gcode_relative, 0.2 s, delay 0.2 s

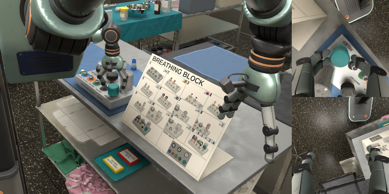R 410 -385 363, 0 0 -100, 0 100 0, 126, tips 0 -75 146, 12 74 147, -12 74 147. L 325 336 95, 2 -3 -100, -89 45 -3, 52, tips 0 35 145, 12 -33 147, -12 -34 147. Base. Camera 20 -787 736, 32 80 -51, 94 -34 6

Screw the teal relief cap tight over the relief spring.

T2 G91 G1 X0.0 Y-0.1 Z0.3 A0.1 B0.0 C2.7 S51.6
